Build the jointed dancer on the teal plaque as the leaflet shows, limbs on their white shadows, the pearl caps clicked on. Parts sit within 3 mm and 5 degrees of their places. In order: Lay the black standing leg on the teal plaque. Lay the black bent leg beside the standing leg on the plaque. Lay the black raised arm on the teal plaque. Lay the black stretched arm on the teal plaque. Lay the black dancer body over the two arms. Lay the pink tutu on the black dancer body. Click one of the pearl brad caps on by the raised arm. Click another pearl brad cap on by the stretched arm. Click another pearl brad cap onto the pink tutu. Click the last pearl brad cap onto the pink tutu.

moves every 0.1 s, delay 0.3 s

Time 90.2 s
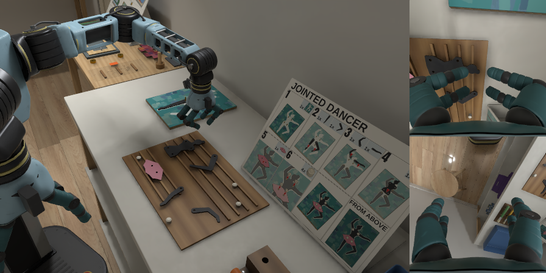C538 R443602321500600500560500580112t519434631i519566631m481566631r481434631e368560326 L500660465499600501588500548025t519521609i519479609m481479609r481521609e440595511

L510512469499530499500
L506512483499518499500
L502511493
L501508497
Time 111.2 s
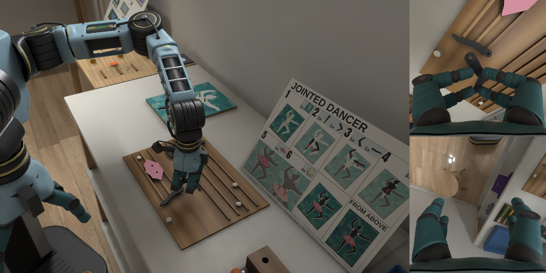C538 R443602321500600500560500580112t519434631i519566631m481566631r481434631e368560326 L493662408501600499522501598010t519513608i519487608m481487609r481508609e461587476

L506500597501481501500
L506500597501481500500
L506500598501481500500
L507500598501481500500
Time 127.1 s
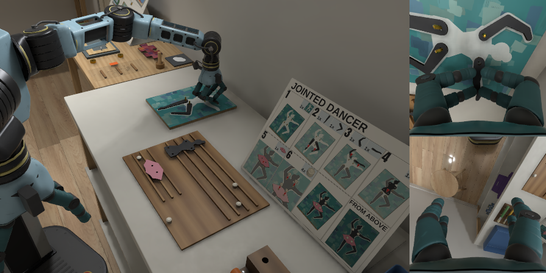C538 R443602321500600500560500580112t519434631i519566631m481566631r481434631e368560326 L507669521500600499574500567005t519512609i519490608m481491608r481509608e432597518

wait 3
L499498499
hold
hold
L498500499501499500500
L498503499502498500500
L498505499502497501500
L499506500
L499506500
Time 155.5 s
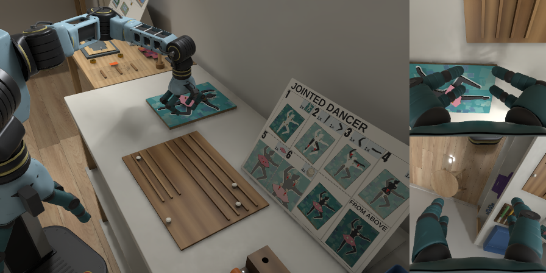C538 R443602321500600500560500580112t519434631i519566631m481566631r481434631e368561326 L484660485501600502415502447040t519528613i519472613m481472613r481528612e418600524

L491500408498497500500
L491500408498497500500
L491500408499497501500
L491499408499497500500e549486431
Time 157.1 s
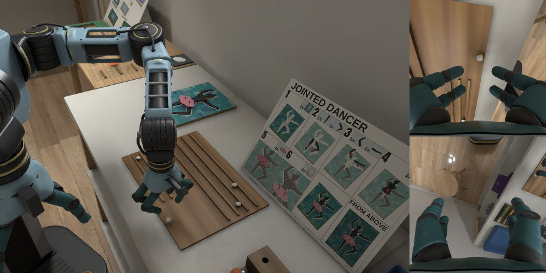C538 R443602321500600500560500580112t519434631i519566631m481566631r481434631e368560326 L478664390500600501422500438040t519528613i519472613m481472613r481528612e463591463

hold
hold
hold
hold
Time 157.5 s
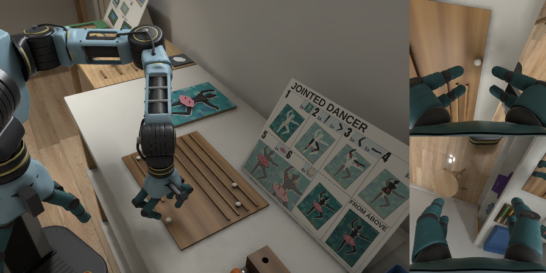C538 R443602321500600500560500580112t519434631i519566631m481566631r481434631e368560326 L478666389500600500422500438040t519528613i519472613m481472613r481528612e463592462

hold
hold
L499500501
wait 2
L498500501t500491497i500508497m500509497r500491497
hold
L497499501t500493497i500508497m500508497r500492497
L497499501t500498498i500504498m500504498r500496498
L498500501t500497498i500506497m500505497r500495497
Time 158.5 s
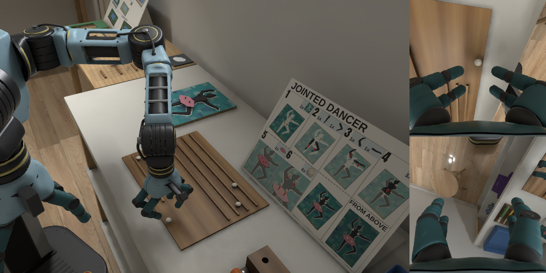C538 R443602321500600500560500580112t519434631i519566631m481566631r481434631e368560326 L478667389500600500422500438036t519526612i519473612m481474612r481526612e463592462

L498502501t500499500i500502499m500502499r500498499
L499506501t500497499i500504498m500504498r500497498
L499510501t500500501i500499501m500499501r500501501
L499513501i500499501
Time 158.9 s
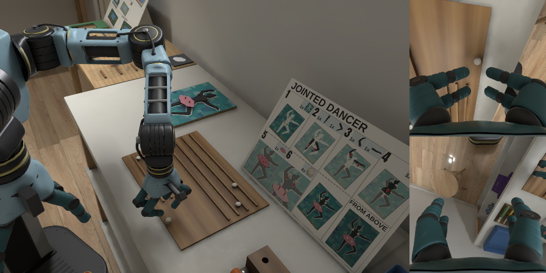C538 R443602321500600500560500580112t519434631i519566631m481566631r481434631e368560326 L477667389500600500422500438021t519519608i519481609m481482609r481518608e463592462

L499515500
L499515500
L498515500
L498512500
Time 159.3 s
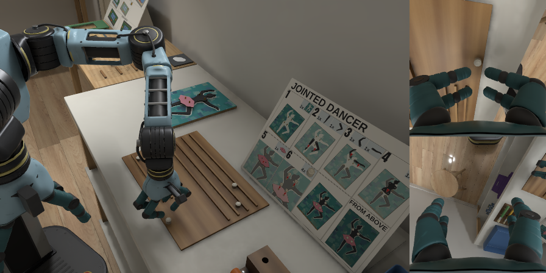C538 R443602321500600500560500580112t519434631i519566631m481566631r481434631e368560326 L477669389500600500422500438018t519517609i519483609m481483608r481517608e463593462

L499508500
L499505500
hold
hold
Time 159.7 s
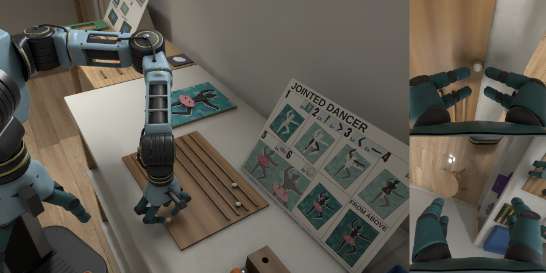C538 R443602321500600500560500580112t519434631i519566631m481566631r481434631e368560326 L477674389500600500422500438019t519518609i519482609m481482609r481518609e463595461

hold
hold
Lt500495500i500505500m500505500r500495500
hold
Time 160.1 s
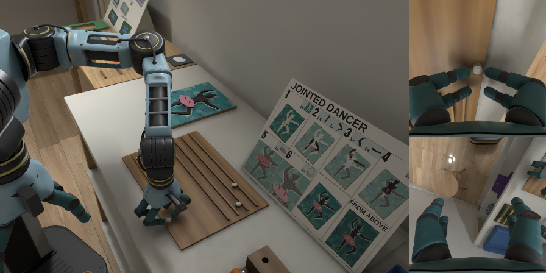C538 R443602321500600500560500580112t519434631i519566631m481566631r481434631e368560326 L477676389500600500422500438019t519518609i519482609m481482609r481518609e463596461

Lt500495500i500505500m500505500
Lt500495500i500505500m500505500r500495500
Lt500495500i500505500m500505500r500495500
L499499501t500500499i500499500m500505500
Lt500501499i500499499m500505500r500495500
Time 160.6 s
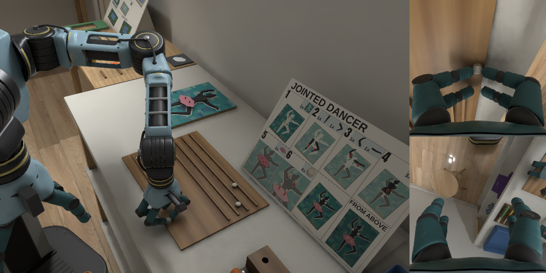C538 R443602321500600500560500580112t519434631i519566631m481566631r481434631e368560326 L477676389500600500422500438009t519512609i519487609m481487609r481513609e463596461

Lm500505500r500495500
Lm500502500r500498500
Lt500498499i500503498m500501498r500499498
Lt500497499i500505498m500503497r500498497
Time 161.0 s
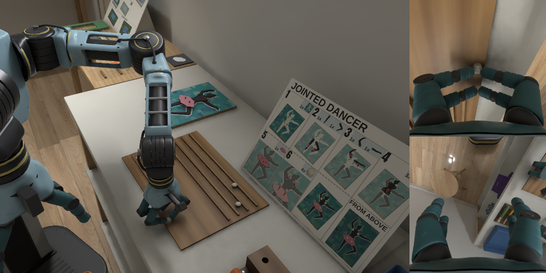C538 R443602321500600500560500580112t519434631i519566631m481566631r481434631e368560326 L477676389500600500422500438008t519511609i519487609m481493609r481508609e463596461

hold
Lt500498499r500497498
hold
hold
L499495500
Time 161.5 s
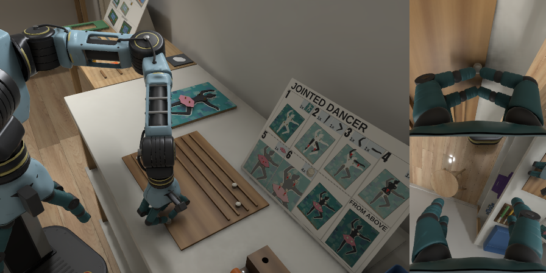C538 R443602321500600500560500580112t519434631i519566631m481566631r481434631e368560326 L477675389500600500422500438004t519510608i519490608m481494608r481507608e463596461

L499489500
L499480501
L499472505
L500467514
L502466526501499500500
L504470544
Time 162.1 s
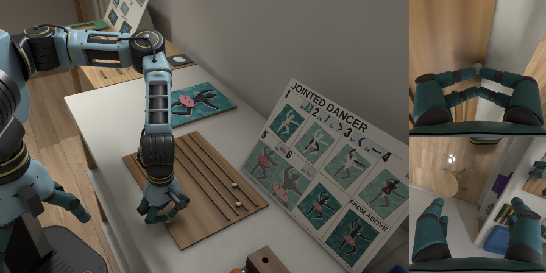C538 R443602321500600500560500580112t519434631i519566631m481566631r481434631e368560326 L477673389500600499422500438004t519510608i519489608m481494608r481507608e463595462

L507476561501498500500
L509485576e482496569
L510492586501498501500e475501573
L509497591501498501500e467505574
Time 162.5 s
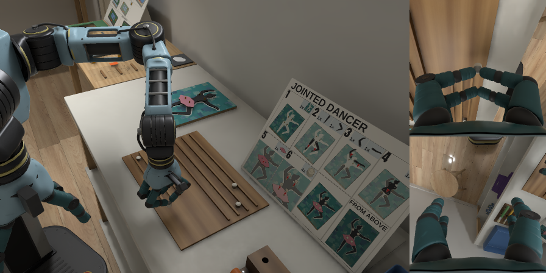C538 R443602321500600500560500580112t519434631i519566631m481566631r481434631e368560326 L478664396501600500422500437004t519510608i519489608m481494608r481507608e462591469

L509499594501497501500
L509499595
L509500595501497501500
L509500595
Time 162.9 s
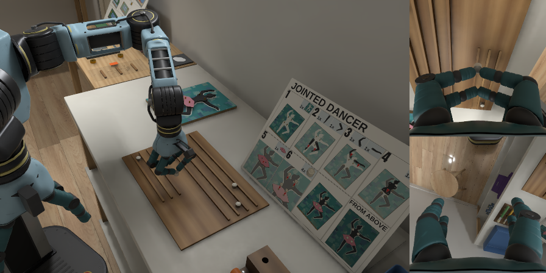C538 R443602321500600500560500580112t519434631i519566631m481566631r481434631e368560326 L481660420501600499423500436004t519510608i519489608m481494608r481507608e456591491

L510500595501498500500
L510500596502498500500
L510500596502497500500e453511529
L509500597e457511523
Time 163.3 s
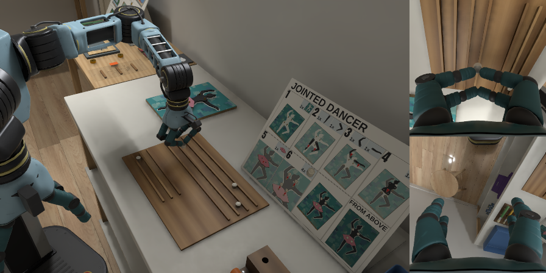C538 R443602321500600500560500580112t519434631i519566631m481566631r481434631e368560326 L484660448500600499425499434004t519510608i519489608m481494608r481507608e440595511

L510500597501498500500e464509517
L509500596501498500500e468509513
L509500596501498500500
L509500596501497500500
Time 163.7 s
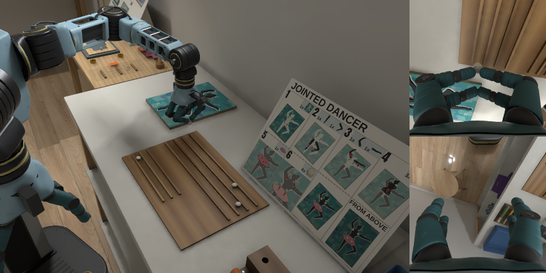C538 R443602321500600500560500580112t519434631i519566631m481566631r481434631e368560326 L487660477500600499427500432004t519510608i519489608m481494608r481507608e425599522

L509501594
L508503588502497500500e499499500
L507504579e506500498
L506506563e509502496
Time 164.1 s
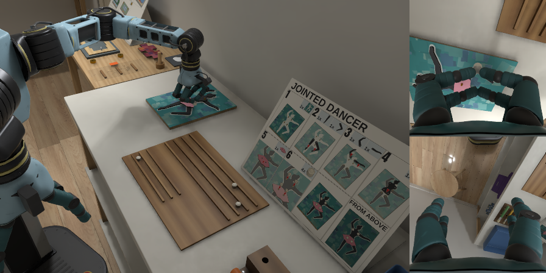C538 R443602321500600500560500580112t519434631i519566631m481566631r481434631e368560326 L491660506500600499428499431004t519510608i519489608m481494608r481507608e416601525

L504508547502499499500
L502509529
L500510516
L500510507
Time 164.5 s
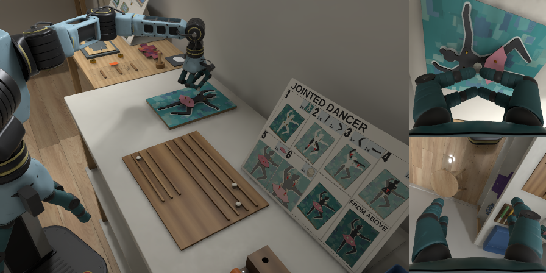C538 R443602321500600500560500580112t519434631i519566631m481566631r481434631e368561326 L493661530499600499430499429004t519510608i519489608m481494608r481507608e417601525

L500510503
L499510501
L499508501
L498506500
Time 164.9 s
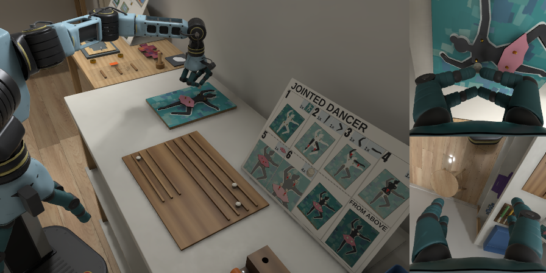C538 R443602321500600500560500580112t519434631i519566631m481566631r481434631e368560325 L494664538500600500430500428004t519510608i519489608m481494608r481507608e419601524

L498504500
hold
hold
hold
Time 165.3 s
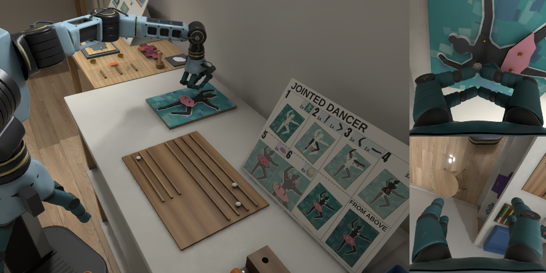C538 R443602321500600500560500580112t519434631i519566631m481566631r481434631e368560325 L494667538500600500430500428004t519510608i519489608m481494608r481507608e419601524

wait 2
Li500504498m500503498
hold
L499499499
hold
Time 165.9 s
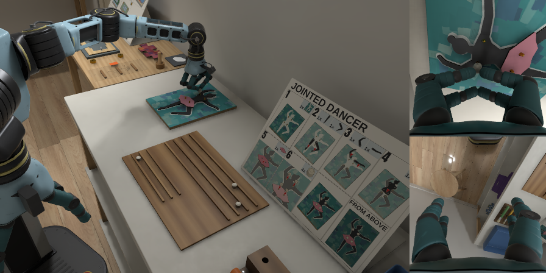C538 R443602321500600500560500580112t519434631i519566631m481566631r481434631e368560325 L494668538500600501430500428004t519510608i519489608m481494608r481507608e419601524

hold
L499500499
L499502499
L499504499
L499506499
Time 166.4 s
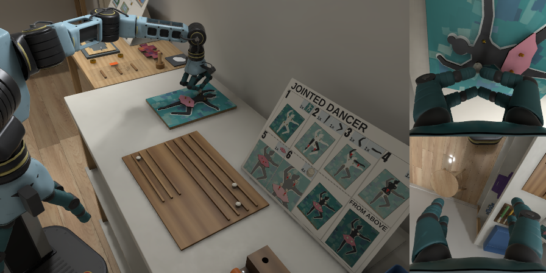C538 R443602321500600500560500580112t519434631i519566631m481566631r481434631e368560325 L494668538500600501430500428004t519510608i519490609m481494608r481507608e419601524

L499506500
L499506500
L499506500
L499507500
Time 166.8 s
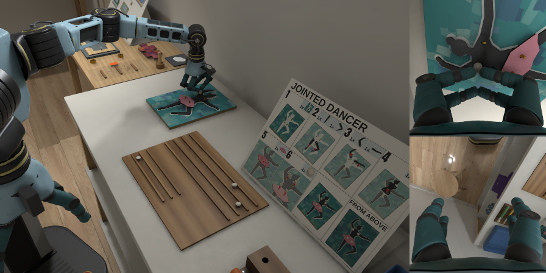C538 R443602321500600500560500580112t519434631i519566631m481566631r481434631e368560325 L494670538500600500430500428004t519510608i519490609m481494608r481507608e419601524

L498506500
L498507499
L499507500
L499507500
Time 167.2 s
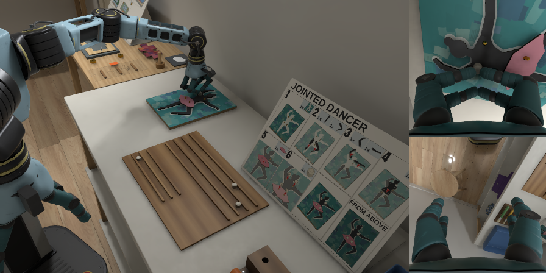C538 R443602321500600500560500580112t519434631i519566631m481566631r481434631e368560325 L494672538500600500430500428004t519510608i519490608m481494608r481507608e420601524

L499504500
L499502500500500501500
L499499500
L499497500
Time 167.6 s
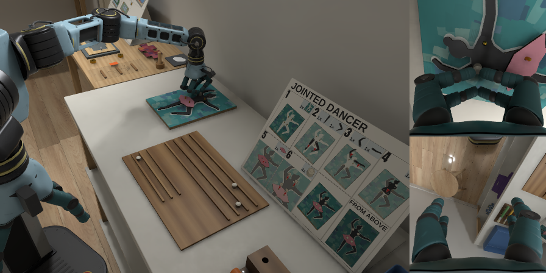C538 R443602321500600500560500580112t519434631i519566631m481566631r481434631e368560326 L494672538501600500430501428004t518510607i519489607m481494608r481507608e420601523

hold
L498497499
hold
hold
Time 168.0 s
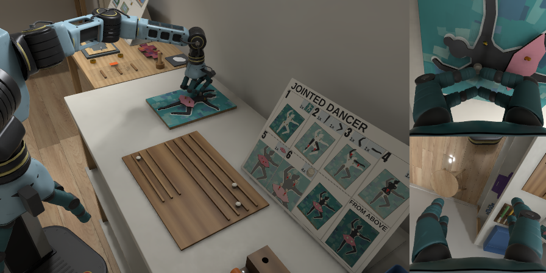C538 R443602321500600500560500580112t519434631i519566631m481566631r481434631e368560326 L494672538500600500430500428004t519510608i519490608m481494608r481507608e420601523

hold
L499498499t500499500i500503498m500502499r500498499
Li500501499m500501500r500499500
L499497499t500501500i500499500m500499500r500501500
Lt500504500i500497500m500497500r500503500
L498497500t500506500i500494500m500495500r500505500
L498497500t500506500i500494500m500490500r500509500
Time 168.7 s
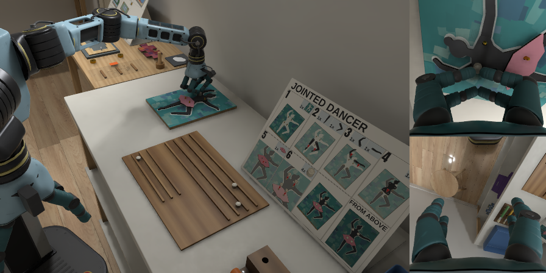C538 R443602321500600500560500580112t519434631i519566631m481566631r481434631e368560325 L494672538500600500430500428004t519510609i519489609m481494609r481507608e420601523

L498494500t500504500i500495500m500491500r500508500
L499491500
L499485499
L500480495500499500500t500501500e498502500
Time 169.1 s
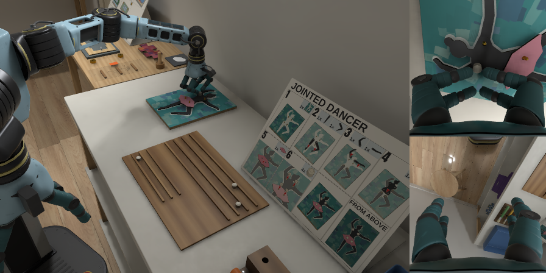C538 R443602321500600500560500580112t519434631i519566631m481566631r481434631e368560325 L494671537500600500430500428014t519515608i519485609m481489609r481512608e420601524

L501477486500498500500e499500501
L504476474500496500500
L507479457500494500500
L511483441500492500500
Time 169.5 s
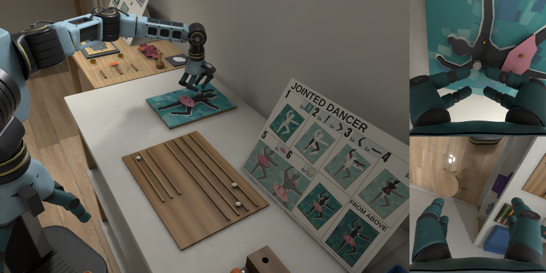C538 R443602321500600500560500580112t519434631i519566631m481566631r481434631e368560325 L494667537500600500430500428019t519517609i519482609m481483609r481517608e419601524

L513489426500490500500
L515493417500490500500
L515497411499489500500
L516498408499489500500
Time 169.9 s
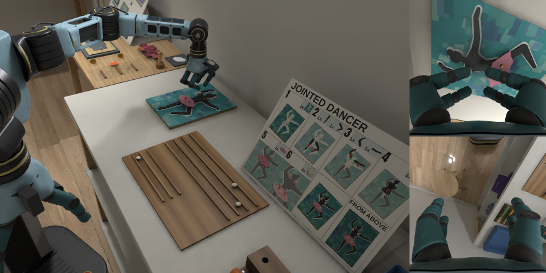C538 R443602321500600500560500580112t519434631i519566631m481566631r481434631e368561326 L496661527500600500434500425020t519518609i519482609m481482609r481517608e420600524

L516499407499489500500
L516499407499489500500r500501500
L516499407499489500500
L516499407499489500500e547489457
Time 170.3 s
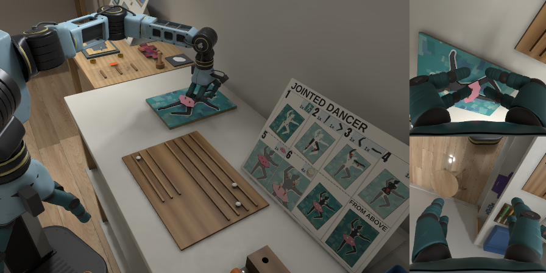C538 R443602321500600500560500580112t519434631i519566631m481566631r481434631e368561326 L502660501500600501443501418020t519518609i519482609m481482609r481517608e428598520

Re501498500 L516499407499489499500e546486450
L516499407499489499500
L517499407499489499500
L517499408499489499500
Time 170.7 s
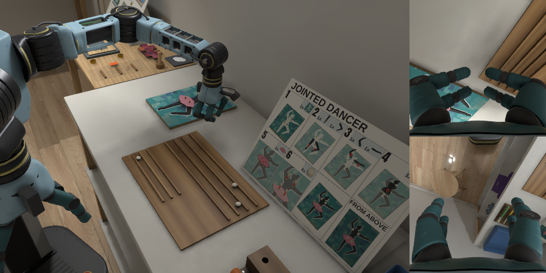C538 R443602321500600500560500580112t519434631i519566631m481566631r481434631e368561326 L508660473499600501453500412020t519518609i519482609m481482609r481518608e442595510

L516502412499490499500
L514506418499490499500
L511509432499491499500
L508511446499493499500
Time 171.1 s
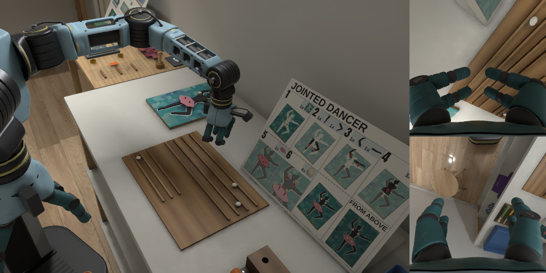C538 R443602321500600500560500580112t519434631i519566631m481566631r481434631e368560326 L514660445499600501464500407020t519518609i519482609m481482609r481518608e455591492

L505512465500495499500
L503512480
L502510491
L501507497
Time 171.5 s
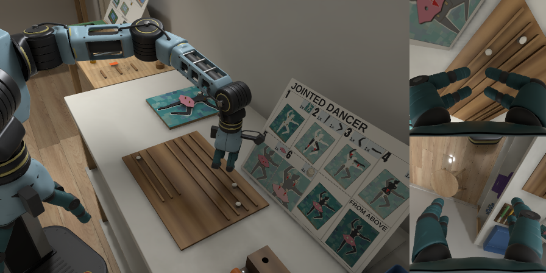C538 R443602321500600500560500580112t519434631i519566631m481566631r481434631e367560326 L518662423499600500473500404020t519518609i519482609m481482609r481518608e462592473

L499504499
hold
hold
hold
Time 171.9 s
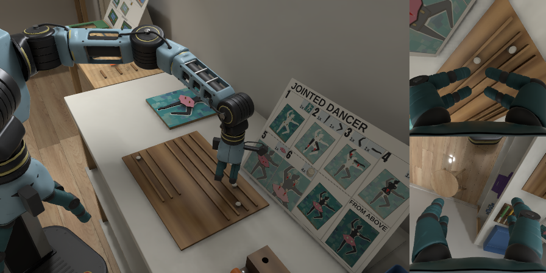C538 R443602321500600500560500580112t519434631i519566631m481566631r481434631e367560326 L519666417499600500476500403020t519518609i519482609m481482609r481518608e463594467

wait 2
L498500500
L498504501500500499500
L498508501
L498512501
L498515501
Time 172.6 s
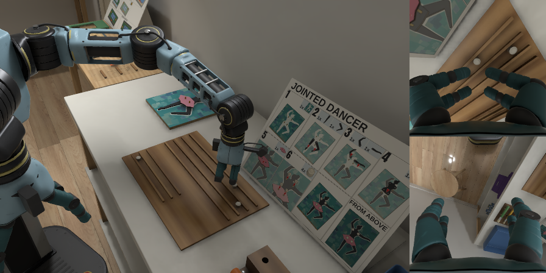C538 R443602321500600500560500580112t519434631i519566631m481566631r481434631e368560326 L519667418499600500476500403020t519518609i519482609m481482609r481518608e463594467

L498516501
L498516500
L499513500
L498510500
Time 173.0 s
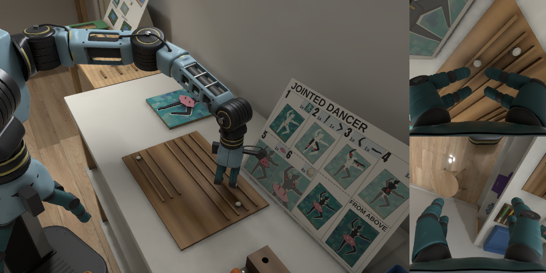C538 R443602321500600500560500580112t519434631i519566631m481566631r481434631e368560326 L519670418500600500476500403020t519518609i519482609m481482609r481518609e463596467

hold
hold
hold
hold
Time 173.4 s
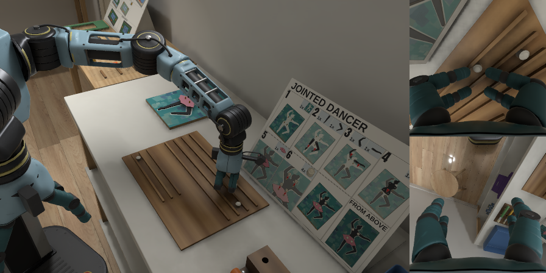C538 R443602321500600500560500580112t519434631i519566631m481566631r481434631e368560326 L519675418500600500476500403020t519518609i519482609m481482609r481518608e463598466

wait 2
Lt500495500i500505500m500505500r500496500
hold
Li500505500m500505500r500496500
Lt500495500i500505500m500505500r500496500
Li500505500m500505500r500496500
